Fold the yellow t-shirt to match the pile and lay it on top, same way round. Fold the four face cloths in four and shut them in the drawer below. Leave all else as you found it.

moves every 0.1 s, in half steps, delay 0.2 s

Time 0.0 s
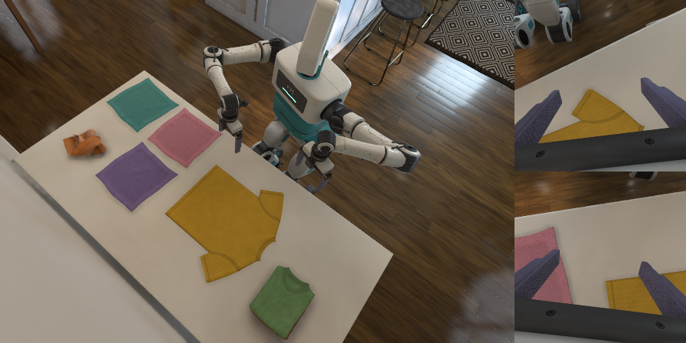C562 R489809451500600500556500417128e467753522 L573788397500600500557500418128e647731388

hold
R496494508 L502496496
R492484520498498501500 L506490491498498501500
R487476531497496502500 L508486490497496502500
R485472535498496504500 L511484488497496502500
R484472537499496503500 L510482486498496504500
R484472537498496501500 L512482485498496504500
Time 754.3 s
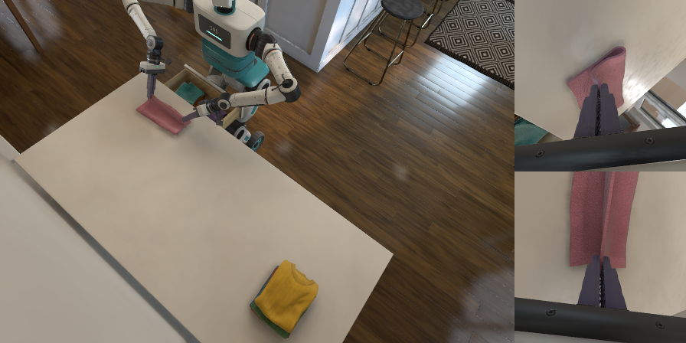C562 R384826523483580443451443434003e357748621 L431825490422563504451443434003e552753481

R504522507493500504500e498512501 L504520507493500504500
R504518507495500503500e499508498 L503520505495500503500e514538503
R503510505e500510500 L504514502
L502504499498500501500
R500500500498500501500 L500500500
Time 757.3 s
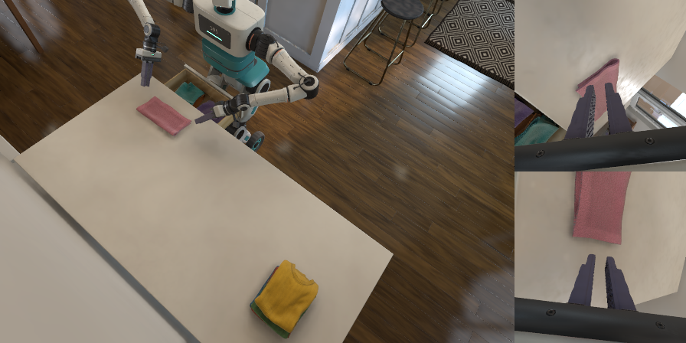C562 R377815534480577439453438437017e357746641 L449815481420560501452438437017e575758493

hold
R504496495508494502540 L507490493492508496523
R510490490515486504540 L516482484486514490500
R514488488518482505540 L518478480485516488500
R512490489518482505540 L518476480485518488500
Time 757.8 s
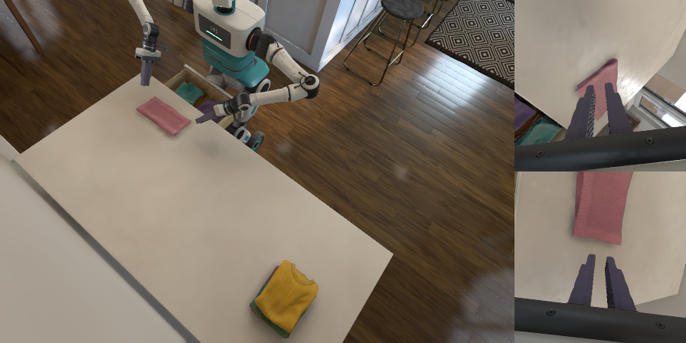C562 R378815533482580442457441432017e358744638 L451813479423563502447437443017e576757494

R510488490516482506540 L518478483485518488500
R510488490518482505537 L518478483485516488500
R512490489518482505500 L519478482485516488500
R512490489518484505500 L518478480483518490500
R512490489516484506500 L518480480483518490500
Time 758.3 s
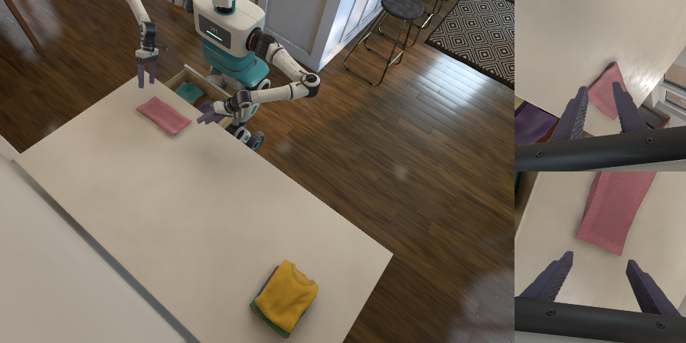C562 R381812531487588454473452416085e359737628 L456806474430572504432436463040e575755493

R512490489516482506500 L516478482485516488500
R510490490518482505500 L516478482484516487500
R510488490518482505500e515476461 L518478483482518488500
R513488491516484506500 L519478482485516488500
R513490491516484506500 L518478480485516488500
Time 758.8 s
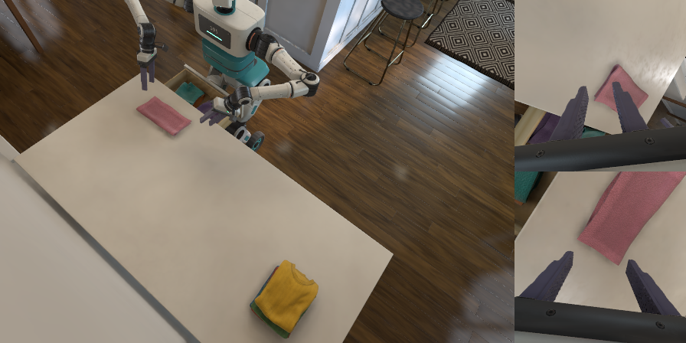C562 R385808528489594469492468406085e362731617 L461800469440580503420441487040e573753492

R512490489518482505500 L518478480483518490500
R512492489518482505500 L519480482485518488500
R512494489516484506500 L518480483485516488500
R513498487515484504500 L516480482483516490500
R514502485513480501500 L516482484486522490500
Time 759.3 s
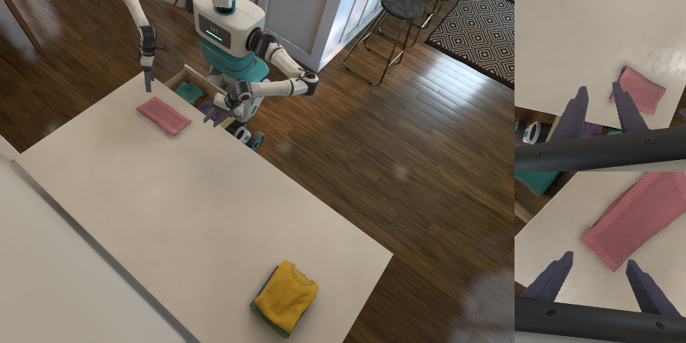C562 R388806525488597481507482402085e366728606 L466794464448586500415448507040e570750490

R515504483507478500500 L515484487489526491500
R514506481504478499500 L515486487489526491500
R516510482504478499500 L515486487487528492500
R518512480506478498500 L515488487487528492500
R517512479506476498500 L515490487489528491500e488484496
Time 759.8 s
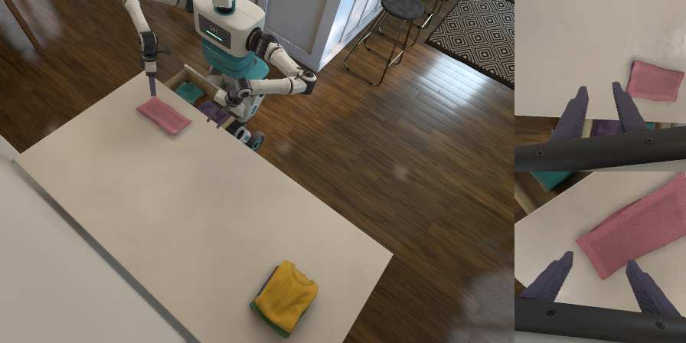C562 R393808520491599488529491405085e369729597 L471789460457590501416459537040e567748489

R517514479506476498500 L515488487489528491500
R518512480504478499500 L515486487489526491500
R518512480503478498500 L517488489489526491500
R515512480503478498500 L517488489489528491500
R516514482506478498500 L515488487487528492500
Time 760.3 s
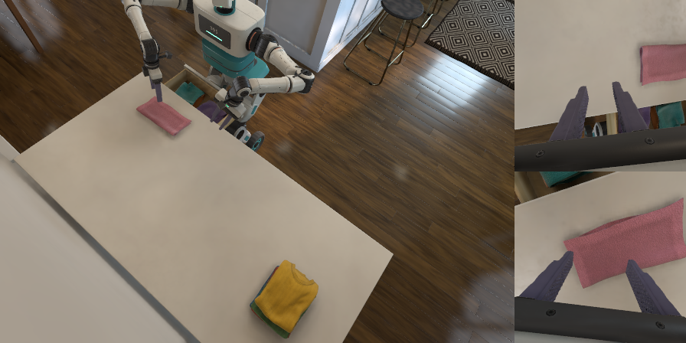C562 R398811514496600491550495413085e372733590 L475786457465594501426472561040e564745488

R518512480506478498500 L515488487487528492500
R517512479504478499500 L515488487489528491500
R517514479504478499500 L515488487489526491500
R518514480506476498500e521508471 L515488487489526491500
R518512480506476498500 L517488489489528491500
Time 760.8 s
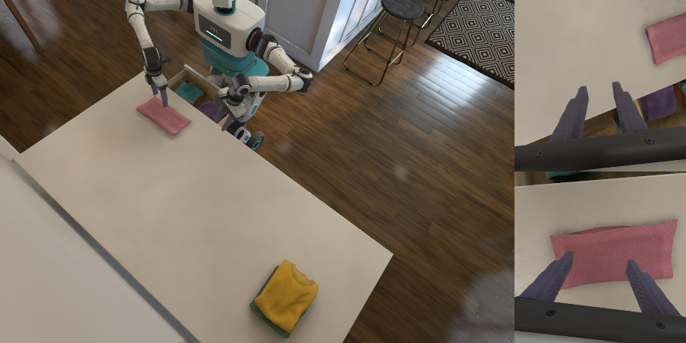C562 R402815509498600496565498424085e377737581 L479783453472596499442484580040e561743487

R517512479504478499500 L517488489487528492500
R516512482503480498500 L514488488488526493500
R509506489502488499500 L509492492494516495500
R502502496500496500500
hold
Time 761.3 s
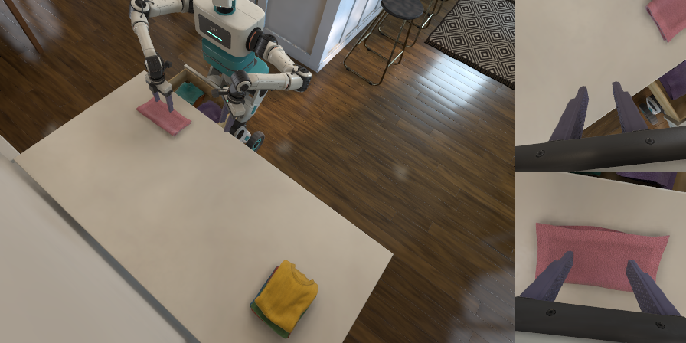C562 R406817504500600500579500438085e382740575 L483780450478598495462496592040e560741487

hold
R497514499
R497528499
R497534499
R497532499
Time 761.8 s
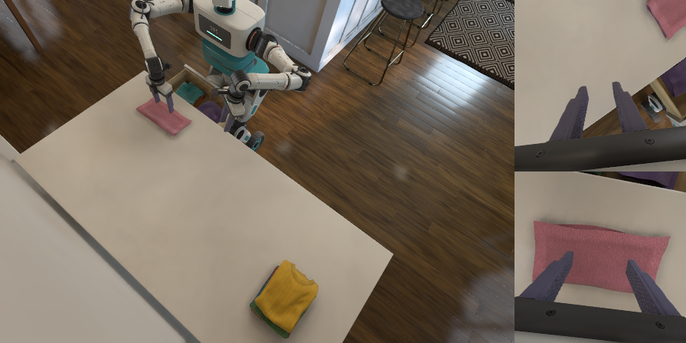C562 R406821504500600500579500438085e382742574 L483780450478598495461496592040e560741486

R497532499
R498532501500498500500
R500520500
R500506500
hold
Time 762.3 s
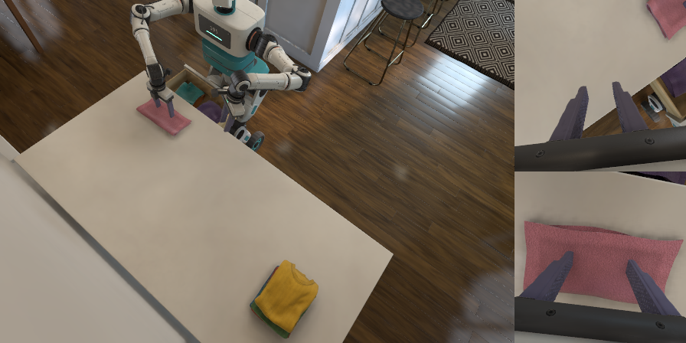C562 R405829504500600500579500439085e381746574 L483780450478598495461496592040e560741486

hold
R500504500
R500510500
R498512501
R498510501
R498510501
R500510500
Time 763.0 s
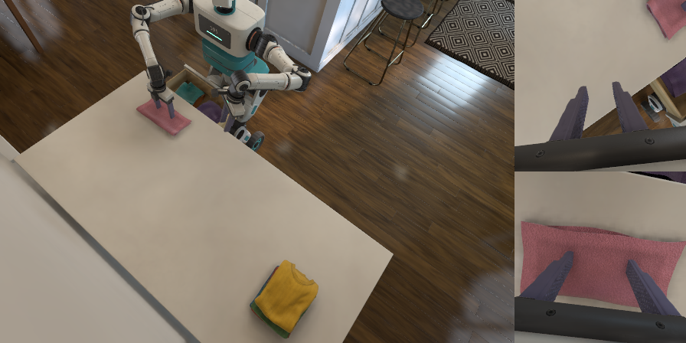C562 R405831504500600500579500439085e381747574 L483780450478598495461496592040e560741486

R500506500
hold
hold
R500502500
R500504500
hold
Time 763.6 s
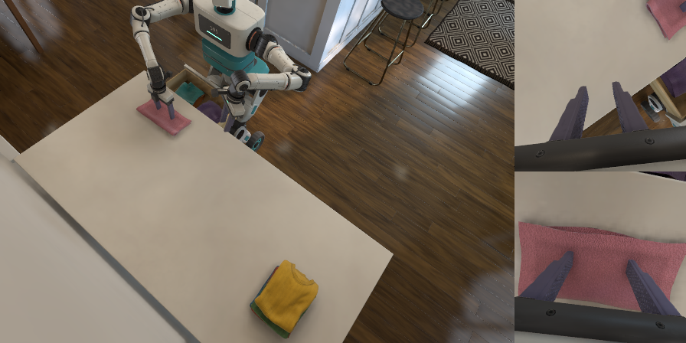C562 R405832505500600500579500439085e381748574 L483780450478598495461496592040e560741486

R500504500
hold
R500504500
R500506500
hold
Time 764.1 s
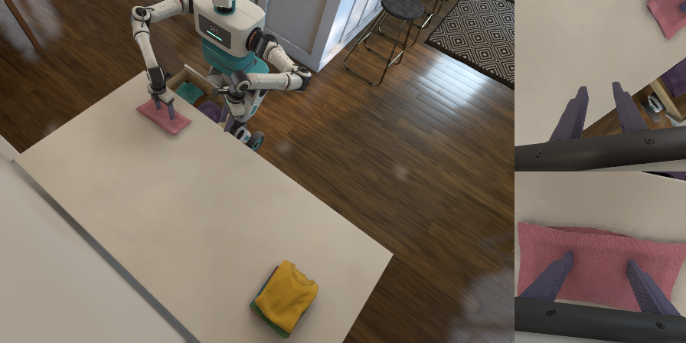C562 R405833504500600500579500439085e381748573 L483780450478598495461496592040e560741486

hold
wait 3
R500504500498500501494
hold
hold
hold
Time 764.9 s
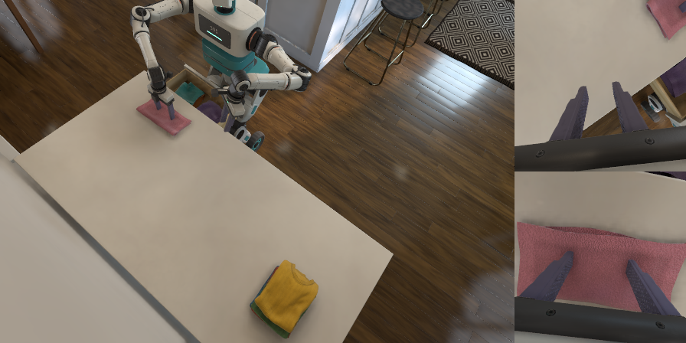C562 R405833504500600499579500439079e381748574 L483780450478598495461496592040e560741486

hold
R500504500
R500504500502500499494
hold
R500504500500500500500
hold
R500502500500500500495
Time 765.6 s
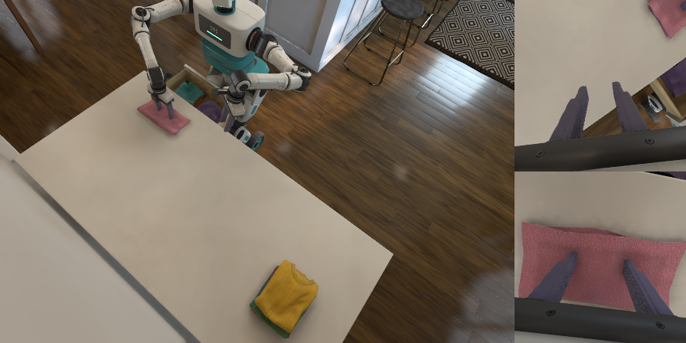C562 R405833504500600500579500439074e381748574 L483780450478598495461496592040e560741486

R500504500
R500504500500500500497
hold
R500504500500500500497
R500506500
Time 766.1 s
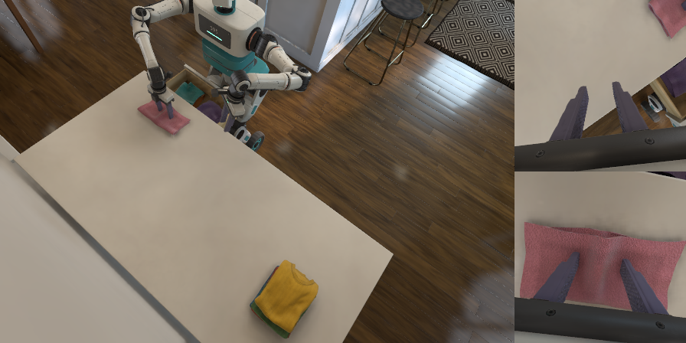C562 R405833504500600500579500439066e381748574 L483780450478598495461496592040e560741486

R498506501500500500497
R498504501
R498504501500500500497
hold
R500504500500500500497
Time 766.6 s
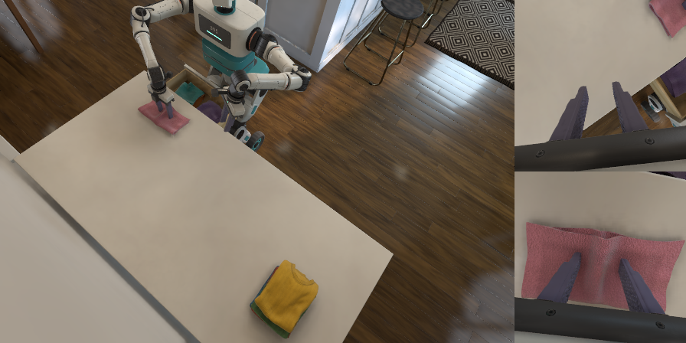C562 R405833504500600499579500439058e380748574 L483780450478598495461496592040e560741486

hold
R501504502502500499497
hold
R500504500500500500497
hold
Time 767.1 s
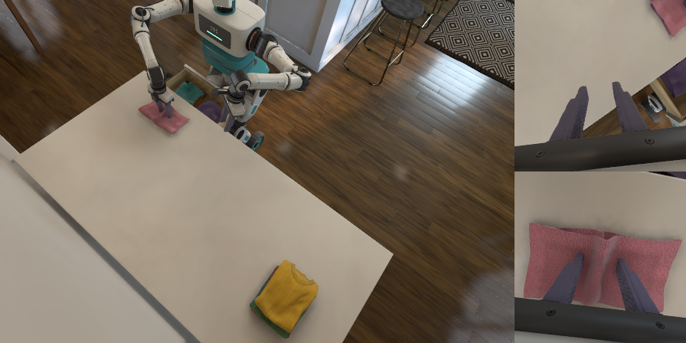C562 R405833504500600499579499438053e381748574 L483780450478598495461496592040e560741486

R500504500500500500497
hold
R501504502500498500497
hold
R498506501500500500496
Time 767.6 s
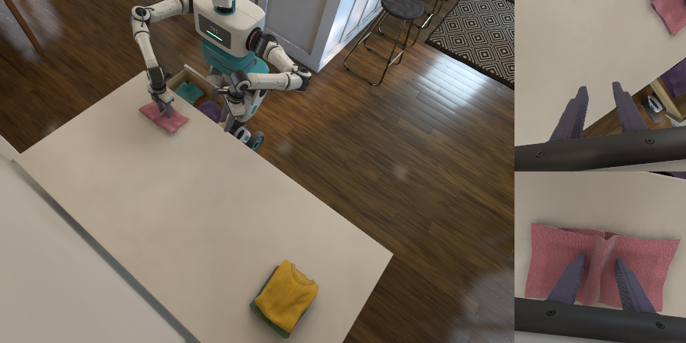C562 R405833504500600499579499438045e380748574 L483780450478598495461496592040e560741486

hold
hold
hold
R500506500503500501494
hold
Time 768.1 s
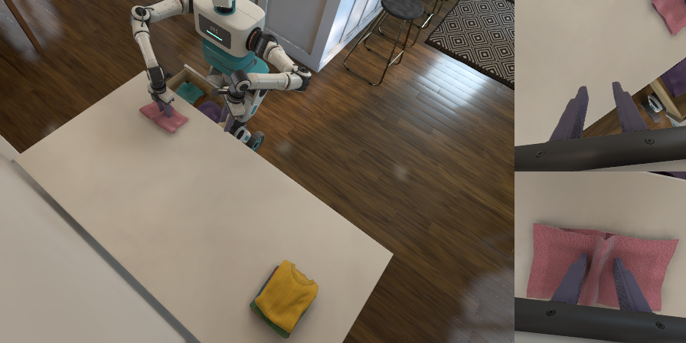C562 R405833504500600499579499439036e380748574 L483780450478598495461496592040e560741486

R501506502500500500500
hold
R500506500500500500494
hold
R501504502
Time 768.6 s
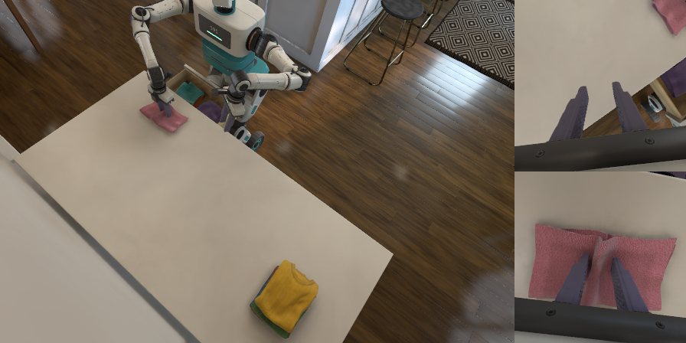C562 R405833504500600499579500438030e381748574 L483780450478598495461496592040e560741486

R501504502
R500506500502500499494
hold
hold
hold
R501504502500500500494
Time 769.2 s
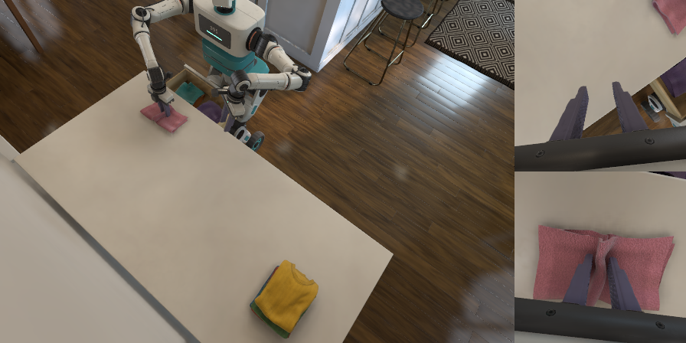C562 R405833504500600500579500438025e381749573 L483780450478598495461496592040e560741486

hold
hold
hold
R500506500500498500494
hold
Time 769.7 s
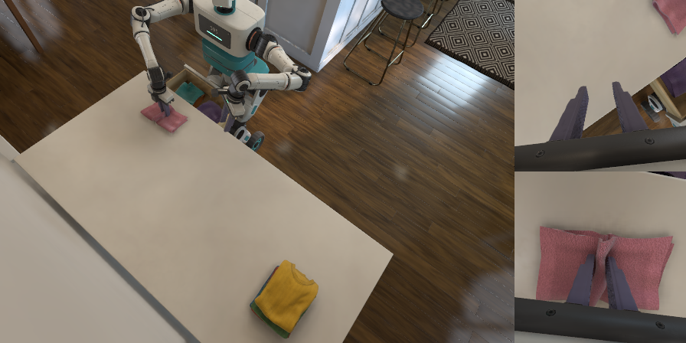C562 R405833504500600500579500438020e381748574 L483780450478598495461496592040e560741486

hold
R500504500
R500504500500500500492
hold
hold
hold
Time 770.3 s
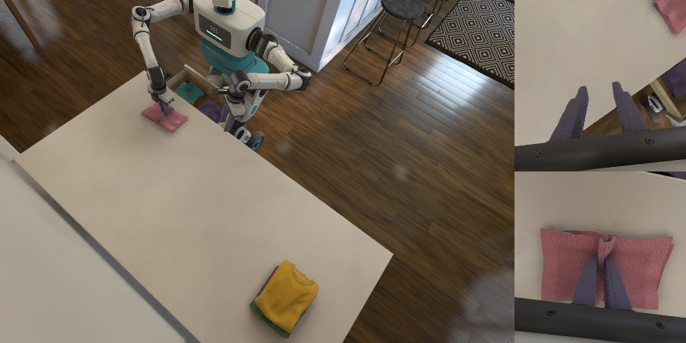C562 R405833504500600499579500439011e381748574 L483780450478598495461496592040e560741486

R501506502500500500495
hold
R501504502
hold
R501506502
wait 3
R500496500
R501490502502500499500
R501486502
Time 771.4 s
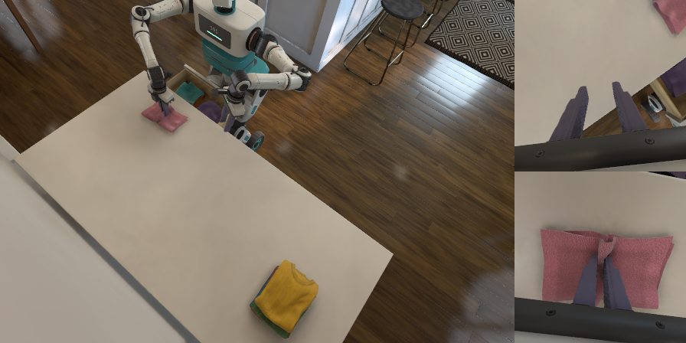C562 R405832504500600499579500439009e381748574 L483780450478598495461496592040e560741486

R500482500502498499500
R500474500
R500468500
R500466500
R500466500
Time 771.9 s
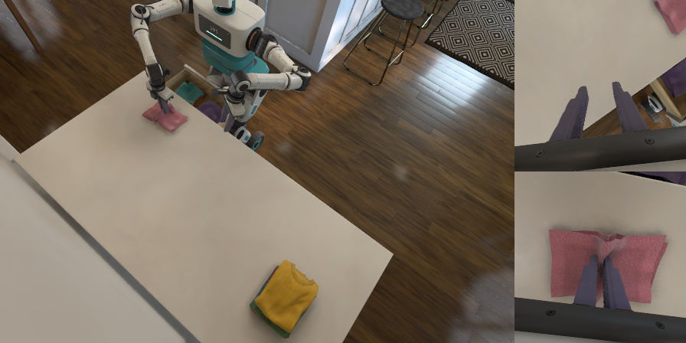C562 R405826504500600500579500439009e381745574 L483780450478598495461496592040e560741486

R500466500
R500466500
R500466500
R499466498
R500468500
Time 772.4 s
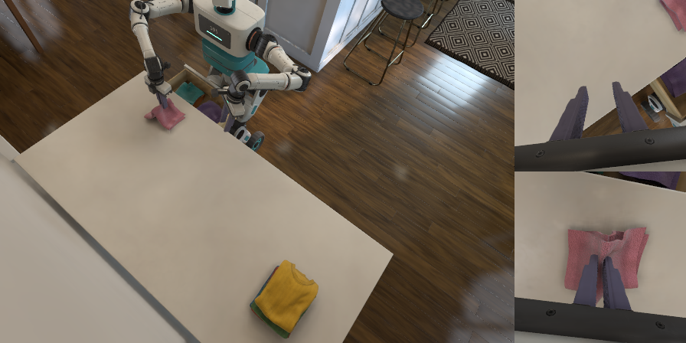C562 R405816504500600500579500439009e381741575 L483780450478598495461496592040e560741486

R503468501
R504464502
R505462504
R509462506
R509462506
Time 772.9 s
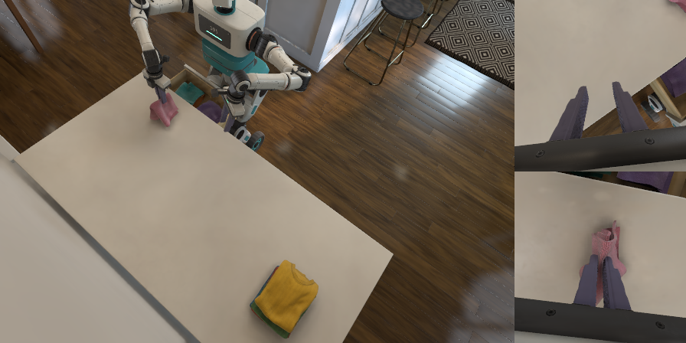C562 R406807505500600500579500439009e382737576 L483780450478598495461496592040e560741486

R509464506
R509466506
R505480504
R501494502
hold
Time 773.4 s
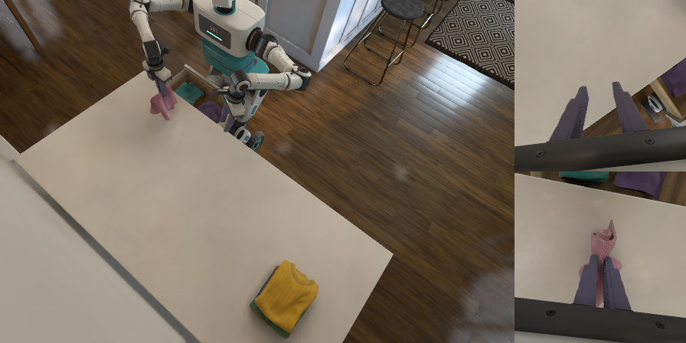C562 R408798506500600500579500439009e383732577 L483780450478598495461496592040e560741486

hold
hold
hold
R529498507e506488501
R557496517499502498500e508482502
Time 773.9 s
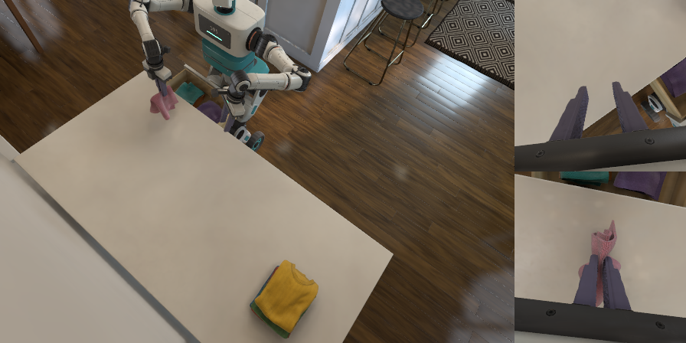C562 R408798506500600500579500439009e383732577 L483780450478598495461496592040e560741486

R568494522
R565494521499502498500
R564494519
R567494520501502497500
R567496520
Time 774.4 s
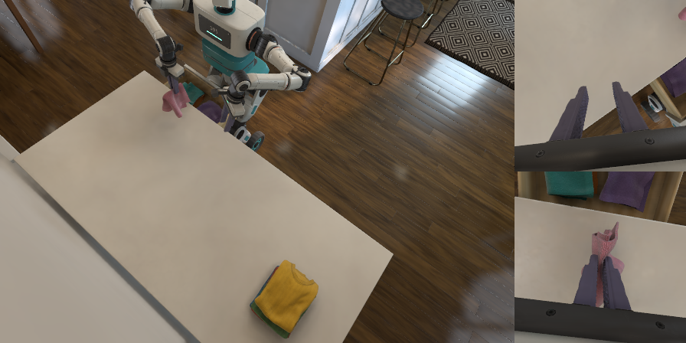C562 R427797512501600499578499438009e386728577 L483780450478598495461496592040e560741486

R567496520499502498500
R565496521499502498500
R562496521499502498500
R560498517499502498500e523484491
R557500517499502498500e524484493
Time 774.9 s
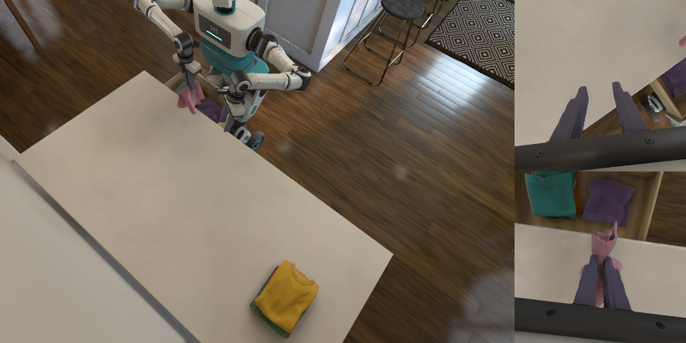C562 R443796517502600498577498436009e391725574 L483780450478598495461496592040e560741486

R550504517
R545506516499500498500
R542508515498500497500
R537510516
R533512514
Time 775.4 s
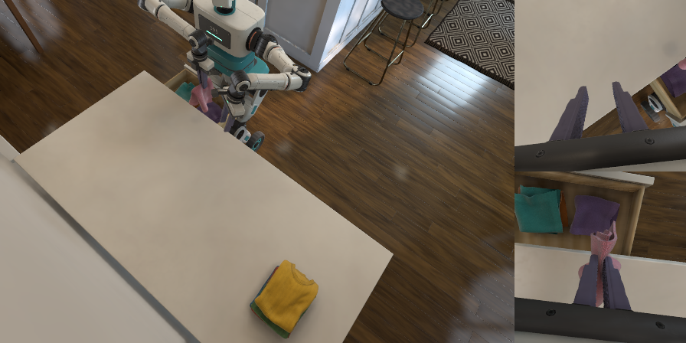C562 R458797522503600497577495436009e397723572 L483780450478598495461496592040e560741486

R533514514499500496500
R533514514
R532516512499500498500
R530520511
R526524509499500498500
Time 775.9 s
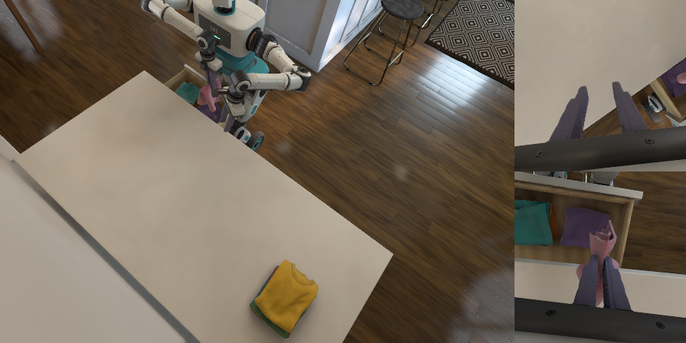C562 R467801526505600496577494436009e401723569 L483780450478598495461496592040e560741486

R520528508498500497500
R515534504498500497500
R511540502498500497500e504508492
R507544500498502497500e504510492
R507544500
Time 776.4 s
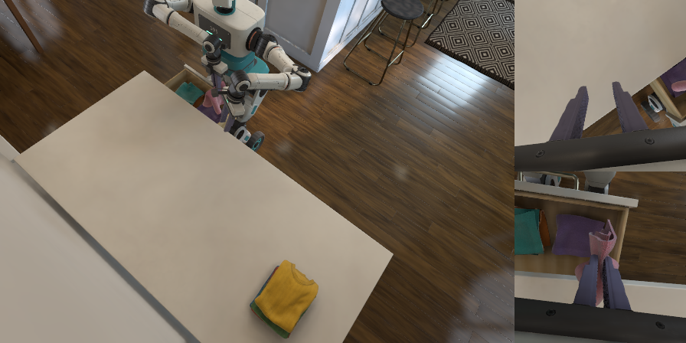C562 R471810527507600495577492436009e403726567 L483780450478598495461496592040e560741486

R504546499498500497500
R504546499
R504546499496500498500
R506546498496500498500
R504544499498500497500
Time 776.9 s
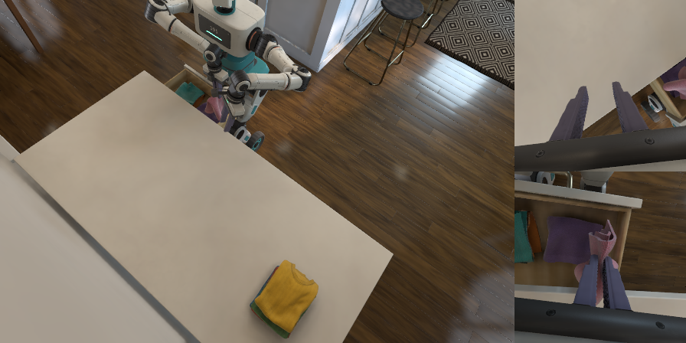C562 R473824527509599493576489436009e404731564 L483780450478598495461496592040e560741486

R503526501
R502508499
hold
hold
hold
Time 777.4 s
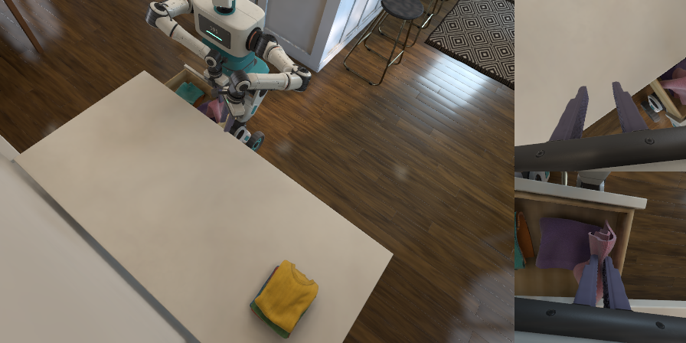C562 R473829527510599492576488436009e404734562 L483780450478598495461496592040e560741486

hold
hold
hold
hold
hold
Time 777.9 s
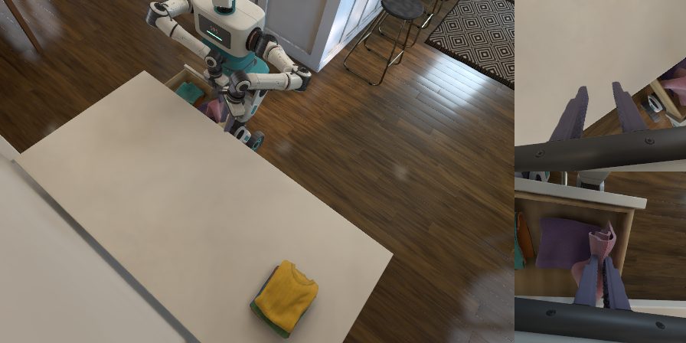C562 R473828527510599492576488436009e404734562 L483780450478598495461496592040e560741486

hold
hold
hold
hold
hold
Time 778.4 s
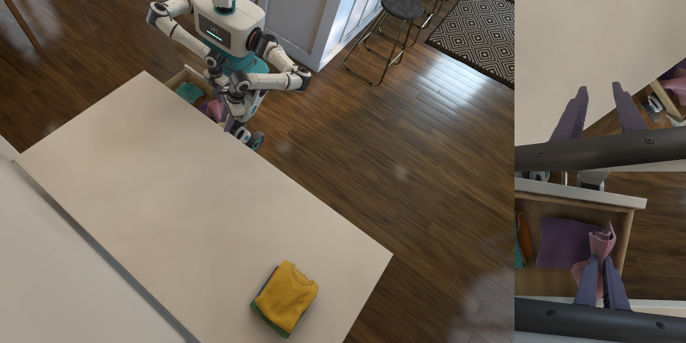C562 R473828527510599492576488436009e404734562 L483780450478598495461496592040e560741486

hold
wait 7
R504504495497500499500
R510510490495500496500
R512512489496500493500
R509512489497500495500
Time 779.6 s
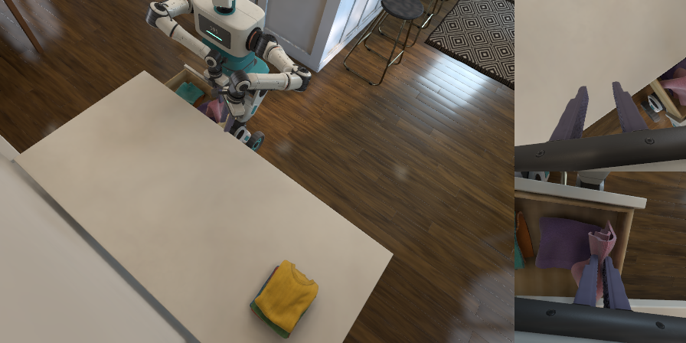C562 R474829526510599491576487436009e404735562 L483780450478598495461496592040e560741486

R508512490495500496500
R507514493494500495500
R504516495494500495500
R501516497494500492500
R497516502494500492500
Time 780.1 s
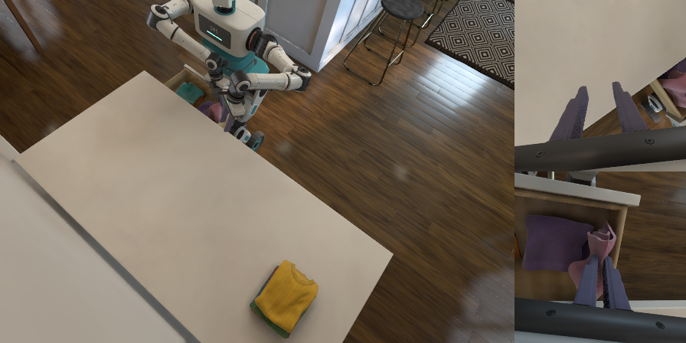C562 R476833524515598487575480437009e404737561 L483780450478598495461496592040e560741486

R493516504493500493500
R488514508494500495500
R486510512497500495500
R483506514497500495500e480494513
R481506515497500495500
